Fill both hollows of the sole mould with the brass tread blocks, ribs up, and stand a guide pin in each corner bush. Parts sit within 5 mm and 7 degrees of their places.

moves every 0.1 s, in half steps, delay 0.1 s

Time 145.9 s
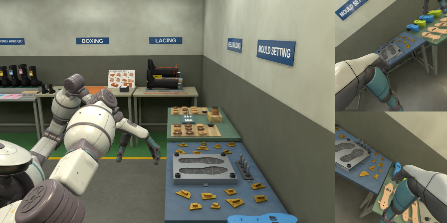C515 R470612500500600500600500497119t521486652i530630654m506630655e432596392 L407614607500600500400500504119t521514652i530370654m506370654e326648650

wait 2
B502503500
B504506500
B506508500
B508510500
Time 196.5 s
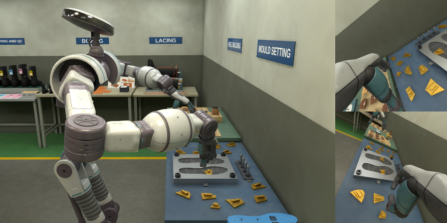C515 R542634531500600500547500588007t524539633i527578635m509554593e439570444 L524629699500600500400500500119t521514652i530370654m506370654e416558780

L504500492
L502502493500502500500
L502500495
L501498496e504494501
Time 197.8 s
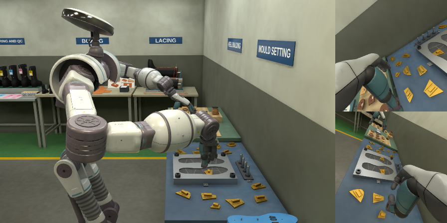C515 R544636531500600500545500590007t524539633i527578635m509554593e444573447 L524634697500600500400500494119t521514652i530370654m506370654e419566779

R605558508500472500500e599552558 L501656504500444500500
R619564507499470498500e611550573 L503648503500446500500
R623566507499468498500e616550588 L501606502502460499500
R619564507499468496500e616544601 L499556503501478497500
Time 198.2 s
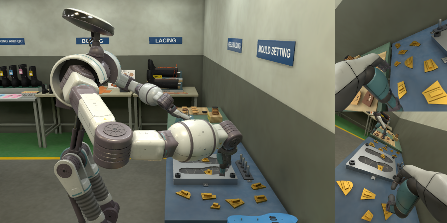C515 R567648532500600501525499597007t524539633i527578635m509554593e466585462 L525664697499600499409498458119t521514652i530370654m506370654e423592771

R612562505497470497500e612534607 L498522501
R606556505497472497500e608524612 L498508501502498499500
R593554505497476497500e598514614 L498504501
R582542505497480497500e586502610
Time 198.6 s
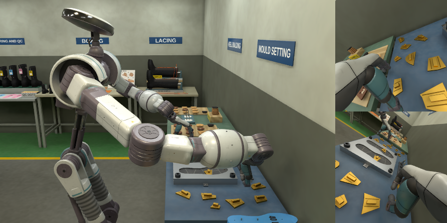C515 R590661534501600501503499600007t524539633i527578635m509554593e489591486 L524669697500600500412500452119t521514652i530370654m506370654e423595770

R571534502497482497500
R547530502497486499500
R530514500497492497500
R514502497
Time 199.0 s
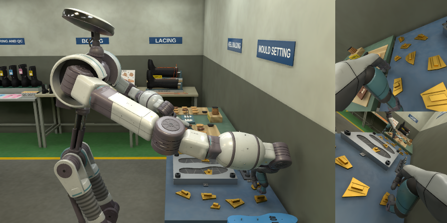C515 R603668535501600502491498600007t524539633i527578635m509554593e502589506 L524669698500600500412500453119t521514652i530370654m506370654e423595770

R503502497
R499502498498500501500
hold
hold
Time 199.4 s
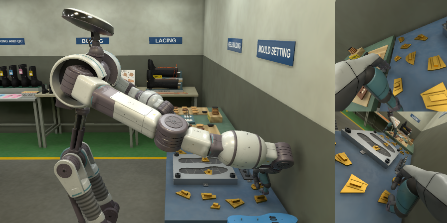C515 R604668534502600501491500600007t524539633i527578635m509554593e503589507 L524669697500600500412500453119t521514652i530370654m506370654e423595770

hold
hold
Lm500501500
Li498500500m500515501
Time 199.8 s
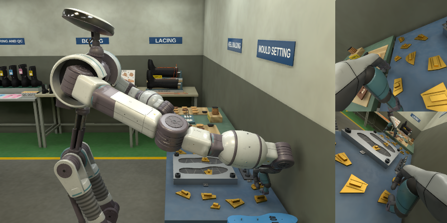C515 R604668534502600500491500600007t524539633i527578635m509554593e503589507 L524669698500600500412500453119t521514652i530370654m506370654e423595770

R500500500 Li495500500m500552485
Li493500499m502569456
Li494500499m503553446
Lm502523460
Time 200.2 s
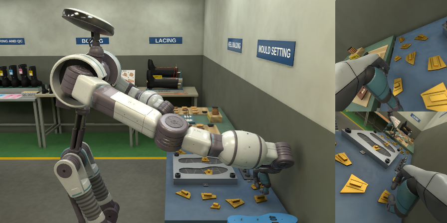C515 R604668534502600500491500600007t524539633i527578635m509554593e503589507 L524669698500600500412500453088t521514652i523371653m507440614e423595770

hold
Lm500502492
Lm500500494
hold
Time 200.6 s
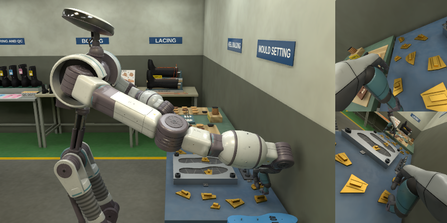C515 R604668534502600500491500600007t524539633i527578635m509554593e503589507 L524669698500600500412500453085t521514652i522371653m508446594e423595770

Rt500499500i499501501
Rt501493508i499509511m499501510
Rt500480517i500528519m498511534
Rt502460518i502542516m499545555
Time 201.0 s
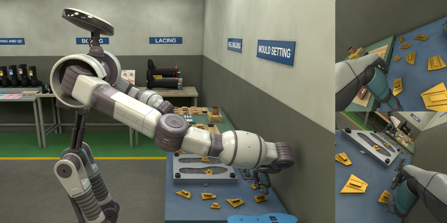C515 R604668534502600500491500600022t525531642i525590648m508555607e503589507 L524669698500600500412500453085t521514652i522371653m508446593e423595770

Rt498458510i507539506m501571548
Rt499472502i507523499m502554525
Rt497487499m502531504
Rt498494499m501514500
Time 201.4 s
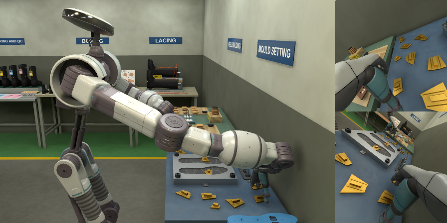C515 R604668534502600500491500600115t523490653i533629654m509621655e503589507 L524669698500600500412500453085t521514652i522371653m508446593e423595770

Ri501501500
Rm500505500
hold
hold
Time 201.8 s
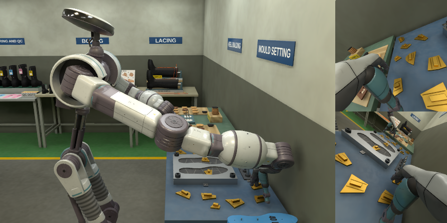C515 R604668534502600500491500600119t522486652i533630654m509631655e503589507 L524669698500600500412500453085t521514652i522371653m508446593e423595770

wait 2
Lt500498500i500509502
L500502500t500495501i500512502
L500504500t500492501i500514501
L500506500t500491501i500511500
Lt500490500i500510500
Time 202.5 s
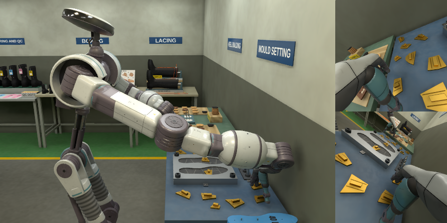C515 R604668534502600500491500600119t522486652i533630654m509631655e503589507 L524669697500600500412500453069t522505653i522387654m508446593e423596770

L500504500t500490500i500510498
L500504500t500489500i500511493
L500506500t500489500i501510487
L500506500t500490497i502509484
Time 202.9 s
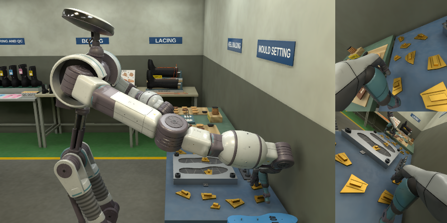C515 R604668534502600500491500600119t522486652i533630654m509631655e503589507 L524670697500600500412500453048t522492653i522402647m508446593e423596769

L500506500500498500500t501490490i503509488
L500504500t502489483i502509494
L500504500t502491484i502510499
L500504500t501491490i501510500
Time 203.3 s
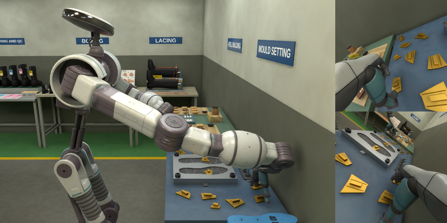C515 R604668534502600500491500600119t522486652i533630654m509631655e503589507 L524671698500600500412500452028t524478637i525414635m508446593e423597769

L500506500t500491496i500505500
Lt500491499i500505500
L500504500t500493499
L500504500t500494500
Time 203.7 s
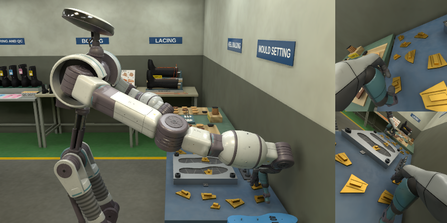C515 R604668534502600500491500600119t522486652i533630654m509631655e503589507 L524672698500600500412500452014t524467634i526421636m508446592e422597769

Lt500498500
Lt500498500
Lt500497500
Lt500500499i500502499
Lt501496498i501506498m500500498
Lt500498500i500501500m500500501
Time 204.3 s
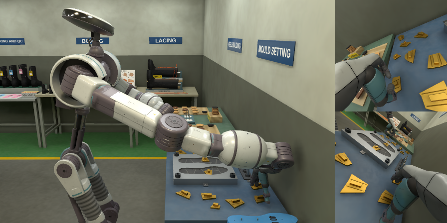C515 R604668534502600500491500600119t522486652i533630654m509631655e503589507 L524673698500600500412500452009t524463633i526423635m508446592e422598769

Lt500497499i500502499m501500500
Lt500500501i500497501m500500501
hold
L501504497
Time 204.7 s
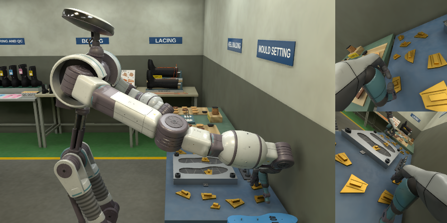C515 R604668534502600500491500600119t522486652i533630654m509631655e503589507 L524673698500600500412500452006t524461633i527423635m508446592e422598769

L500508494500502500500
L501510491
L500508494501502502500
L501508497
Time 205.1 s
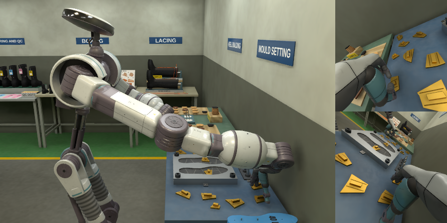C515 R604668534502600500491500600119t522486652i533630654m509631655e503589507 L524674696499600500412500453006t524461633i527423635m508446592e423599768

L500510500
L500512500
L500512500
L500510500
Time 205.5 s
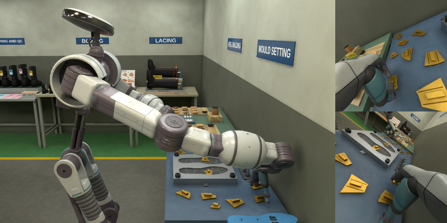C515 R604668534502600500491500600119t522486652i533630654m509631655e503589507 L524677696499600500412499453006t524461633i527423635m508446592e423601767

L500510500
L500510500
L500510500
L500510500
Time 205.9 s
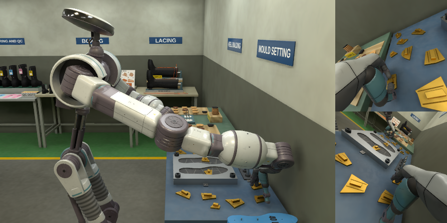C515 R604668534502600500491500600119t522486652i533630654m509631655e503589507 L524679696499600500412499453006t524461633i527423635m508446592e423602767

L500512500
L500514500
L500500500i499499501
hold
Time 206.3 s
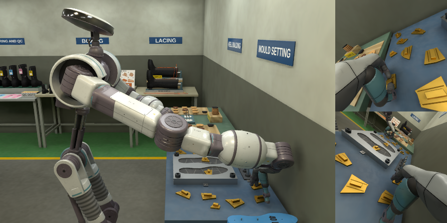C515 R604668534502600500491500600119t522486652i533630654m509631655e503589507 L525679696499600500412500453006t524461633i527423635m508446592e422602767

Li499499501
hold
L498500501
Li499498502
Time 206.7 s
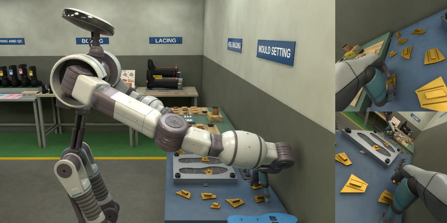C515 R604668534502600500491500600119t522486652i533630654m509631655e503589507 L525679696499600500412499453007t524461633i526423635m508446592e422602767

Lt500497500i500502501
Lt500495500i501505500
Li501505500
Lt500501500i501505500
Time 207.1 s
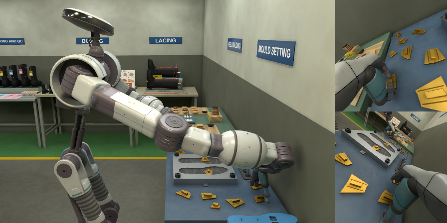C515 R604668534502600500491500600119t522486652i533630654m509631655e503589507 L524679696499600500412499453001t524458634i527427635m508446592e422602767

Li500502500
Lt500498499i500502499
Lt501493497i501504497m500500496
Lt501490496i501507496
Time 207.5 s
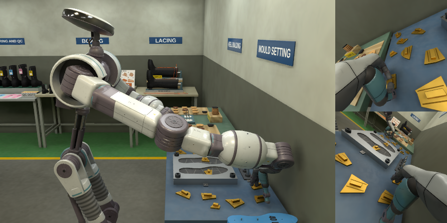C515 R604668534502600500491500600119t522486652i533630654m509631655e503589507 L524679696499600500412499453000t524458633i527429635m508446592e422602767

Lm501500496
Lt500491496i501508496m501500496
Lt501491496m500500496
Li502509496m500500496
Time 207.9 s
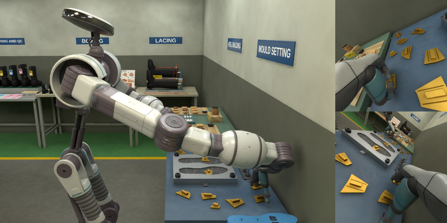C515 R604668534502600500491500600119t522486652i533630654m509631655e503589507 L525679696499600500412500453000t524456633i527429634m509446586e422602767

Lm500500496
L500498500
L499492498500502500500m500500496
L501478491500510500500
